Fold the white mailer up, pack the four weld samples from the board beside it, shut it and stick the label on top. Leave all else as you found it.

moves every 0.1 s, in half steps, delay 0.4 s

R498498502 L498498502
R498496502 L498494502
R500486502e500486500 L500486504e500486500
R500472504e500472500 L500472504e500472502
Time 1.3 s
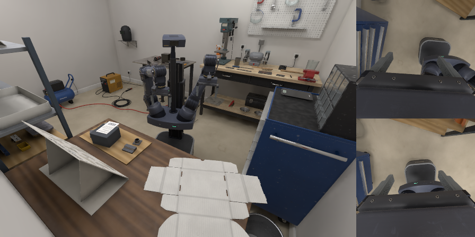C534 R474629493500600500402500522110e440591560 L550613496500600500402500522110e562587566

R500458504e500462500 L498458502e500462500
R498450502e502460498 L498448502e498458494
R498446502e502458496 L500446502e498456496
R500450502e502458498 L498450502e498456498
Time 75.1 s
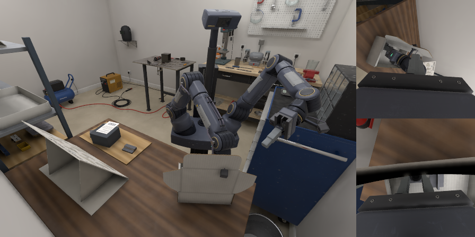C534 R544655349499597474400500503027e519565430 L575591351427550453458413473000e628551456

R498500502500500500511
hold
hold
hold
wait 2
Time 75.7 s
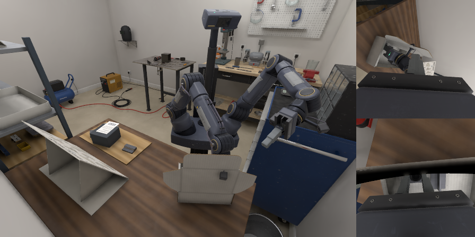C534 R544657349499597474400500503027e519566430 L575591351427550453458413473000e628551455

R498484502
R498458502
R498428502
R498406504
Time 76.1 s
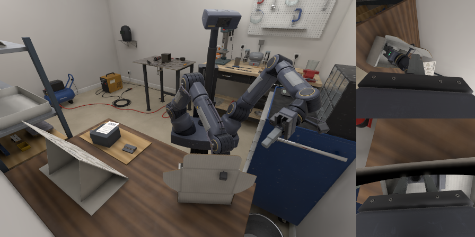C534 R544657349499597474400500503038e519566430 L575591351427550453458413473000e628551455

R483408511500498500522
R461424524502496500500
R436454538504496500500
R417482549504494502500
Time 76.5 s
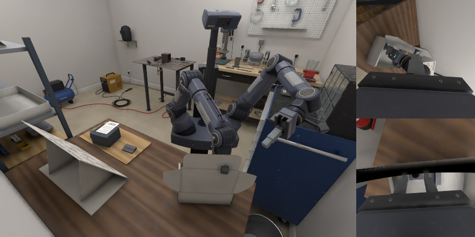C534 R544645349499597474400500503038e517562433 L575591351427550453458413473000e628551456

R407494555504492502500
R405498557504492500500
R403500559504494500500
R402500561506494500500
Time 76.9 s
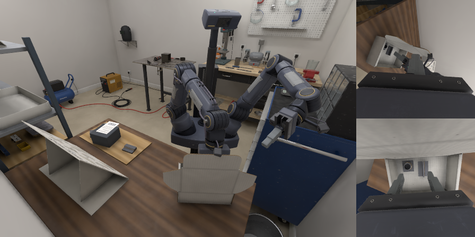C534 R532634356500597476400500500060e507555441 L575591351427550453458413473000e628551455

R405498559506492502500
R407498557504492502500
R403498559504492502500
R403498559504492500500
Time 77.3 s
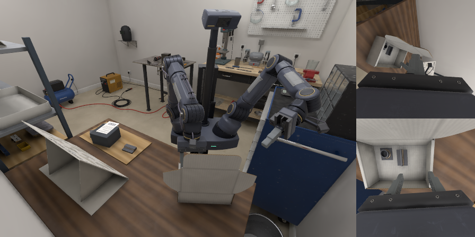C534 R512634368501598479400499494060e493550452 L575591351427550453458413473000e628551455

R405500557506494500500
R405500559506494502500
R407500559504492502500
R405498559504492502500
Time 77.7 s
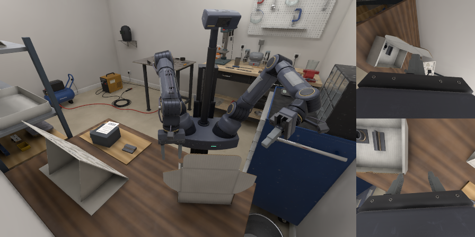C534 R494634378501598481401499489060e485548460 L575591351427550453458413473000e628551455

R403498559504492500500
R407498555506494500500
R407498557506494502500
R405498557504492502500
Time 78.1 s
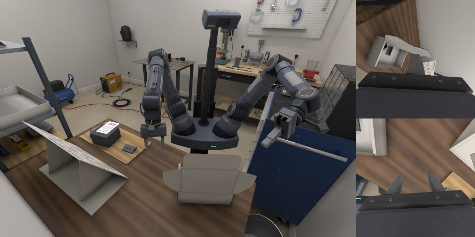C534 R471634391501599484402498483060e475548474 L575591351427550453458413473000e628551455

R407500557504492502500
R405500557504494502500
R407498557504494502500
R407498557504492500500
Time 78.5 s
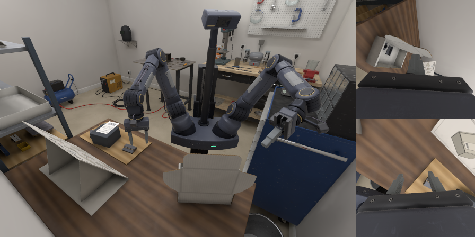C534 R453634401501599487402499478060e472549479 L575591351427550453458413473000e628551455

R407500557504492500500
R407500557506492502500
R407498557504492502500
R407498559504492502500e491508453
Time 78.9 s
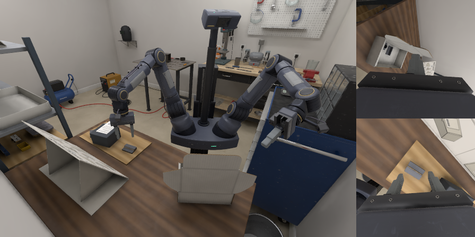C534 R431634414502600490404499472060e471549481 L575591351427550453458413473000e628551455

R407498557504494502500
R407498557504492502500
R403500559504492502500
R407500557504492502500
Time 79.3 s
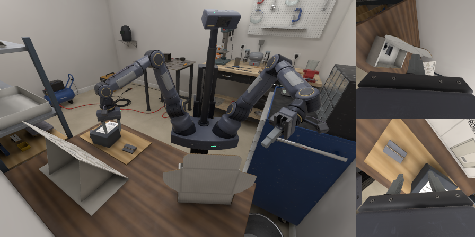C534 R410634426502600494406499466060e469550474 L575591351427550453458413473000e628551455

R407500557504494502500
R407500559504492502500
R415508553504492502500
R427524546504494502500
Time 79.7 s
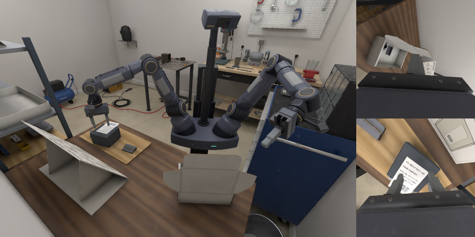C534 R390634438501600497408500461060e462556463 L575591351427550453458413473000e628551455

R450542531
R479552513
R496542504
R502522500
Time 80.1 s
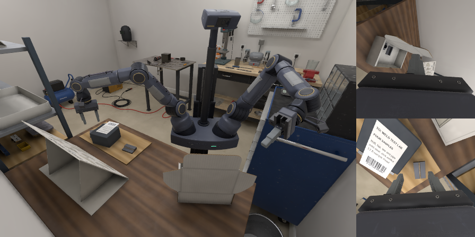C534 R372636449501600500410500456060e448566457 L575591351427550453458413473000e628551455

hold
hold
hold
hold
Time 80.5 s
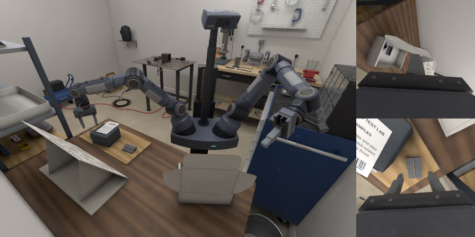C534 R369645450500600500410500456060e445570456 L575591351427550453458413473000e628551455

hold
R504496504
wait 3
R504518502
R506538502
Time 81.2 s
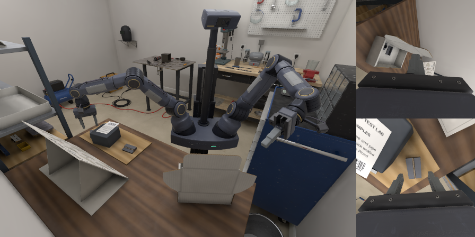C534 R369645450500600500410500456060e445570456 L575591351427550453458413473000e628551455

R506552502
R506552502e493514486
R504542502500498500500
R502532502
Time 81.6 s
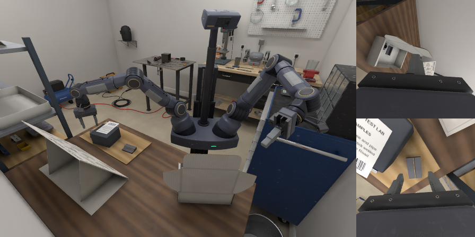C534 R369647451500600500410500456060e445570456 L575591351427550453458413473000e628551455

R502516502
hold
R502498500
R502498502500500500471
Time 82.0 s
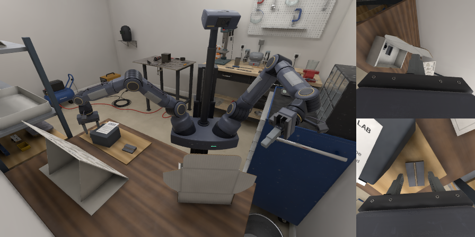C534 R370657451500600500410500456060e443573454 L575591351427550453458413473000e628551455

hold
hold
hold
hold
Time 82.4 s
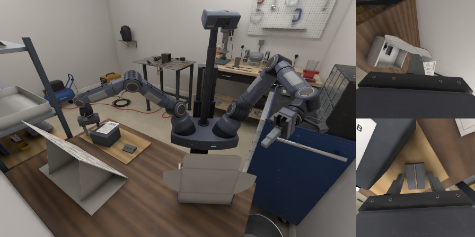C534 R370659451500600500410500456060e443573454 L575591351427550453458413473000e628551455

hold
hold
hold
R502470502
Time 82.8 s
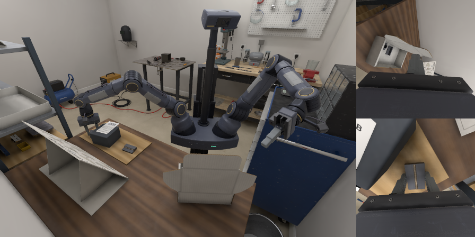C534 R370659451500600500410500456043e443573454 L575591351427550453458413473000e628551455

R502440502
R502410502
R508396498
R531410488500502500500
R556434473500506500500
R578464462500508500500
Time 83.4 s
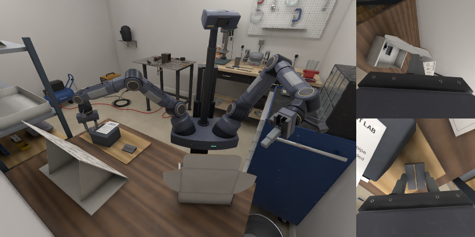C534 R370649451500600500410500456043e445570456 L575591351427550453458413473000e628551455

R595484455500508500500
R601496454500506500500e564454532
R599496454500508500500
R601498452500508498500
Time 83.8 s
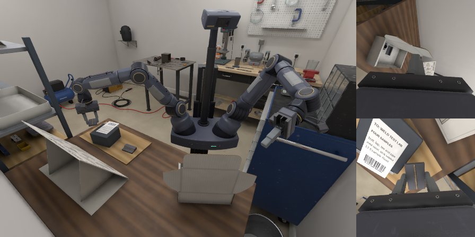C534 R380635445500600500409500459043e456560460 L575591351427550453458413473000e628551455

R599498452500508498500
R601496452498508500500
R601496452498508500500
R601496452500508498500
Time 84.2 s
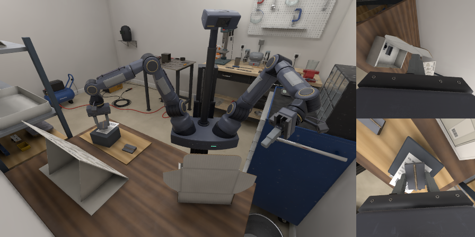C534 R401635435500600500407500464043e468552469 L575591351427550453458413473000e628551455

R601496452500508498500
R601496452500508500500
R601498452500508500500
R601498452500508498500
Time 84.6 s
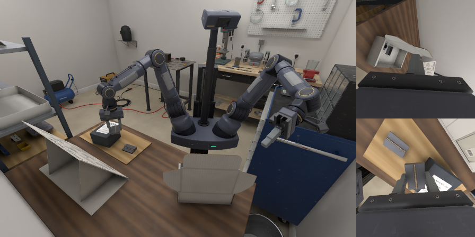C534 R420635426499600500405499469043e471549478 L575591351427550453458413473000e628551455

R601496452500508498500
R601496452500508500500
R601498452498508500500
R601498452498508498500
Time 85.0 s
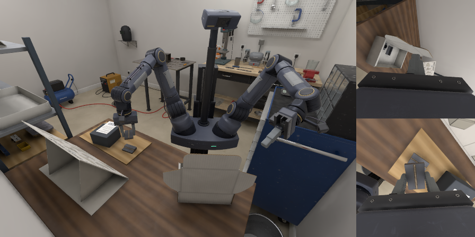C534 R443635414500600500403500475043e471549482 L575591351427550453458413473000e628551455

R599498452500508498500
R599496452500508500500
R599496452500508500500
R599496454498508500500
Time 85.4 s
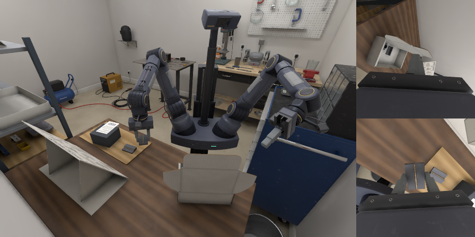C534 R465635404500600500402500481043e474548477 L575591351427550453458413473000e628551455

R599498454498508498500e547500449
R599498452498508498500
R597498451500508500500
R599498452500508500500
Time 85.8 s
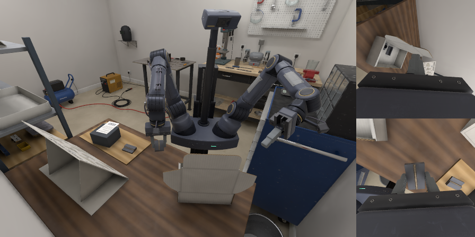C534 R483634395500600501401500486043e478548469 L575591351427550453458413473000e628551455

R597496453500508500500
R599496454498508500500
R599498452498508500500
R597498453500506498500
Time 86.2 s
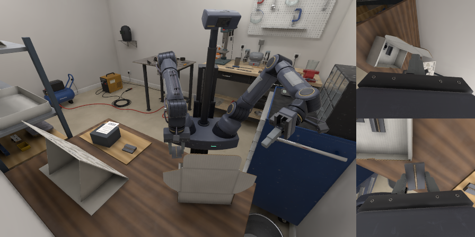C534 R507635383500600501400500493043e492549455 L575591351427550453458413473000e628551455

R595500453500506498500
R584516459498508500500
R570536466498506500500
R545566479
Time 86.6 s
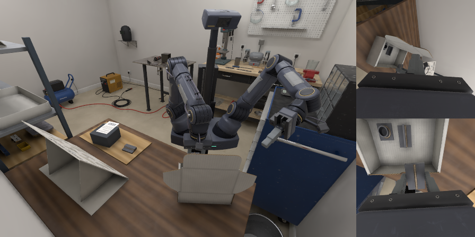C534 R528634372500600501400500499043e505554444 L575591351427550453458413473000e628551456

R517586491
R502588500
R498566502
R498546504500502500500
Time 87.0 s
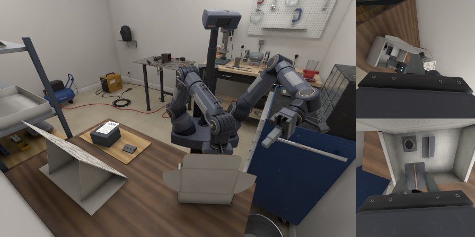C534 R543640365500600500400500503043e514559436 L575591351427550453458413473000e628551456

R496532502
R496514502
R498504502
hold
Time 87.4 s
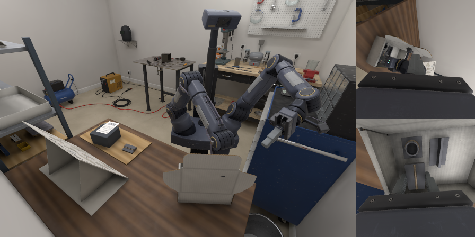C534 R544658365500600500400500503043e518565430 L575591351427550453458413473000e628551456

hold
hold
R498496502
R496496502
hold
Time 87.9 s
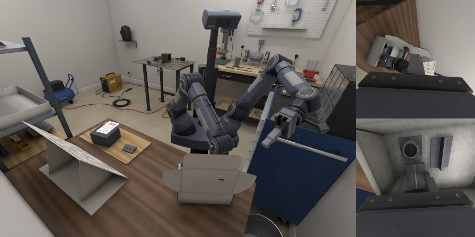C534 R544661365500600500400500503043e518566429 L575591351427550453458413473000e628551456

hold
hold
R498498502500500500510
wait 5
R498486502
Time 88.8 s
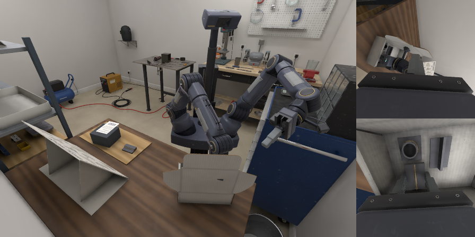C534 R544661364500600500400500503044e518566429 L575591351427550453458413473000e628551456

R498460502
R498428502
R498404504
R490400507500496500506e488476529
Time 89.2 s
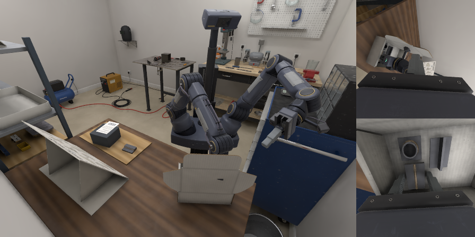C534 R544660365500600500400500503053e518566429 L575591351427550453458413473000e628551456

R473414514500492500500
R448438525500484500500
R420468539500476500500
R403490549500470500500
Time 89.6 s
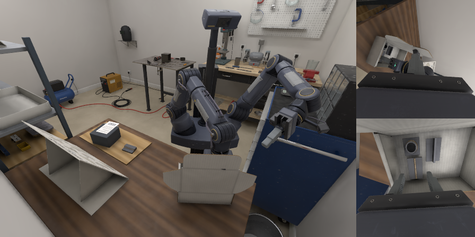C534 R543644365500600500400500503053e516562433 L575591351427550453458413473000e628551455

R397498550500468500500
R399500550500468500500
R397498552500468500500
R399498550500468500500
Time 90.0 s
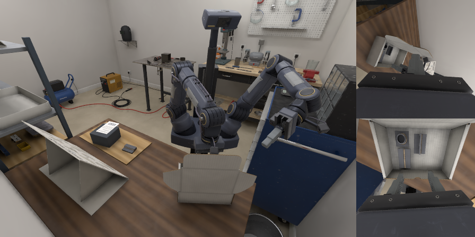C534 R528633372500600500401500486059e504554444 L575591351427550453458413473000e628551455

R397498550502468502500
R397500552502466502500
R399498550500468500500
R399498550500468500500
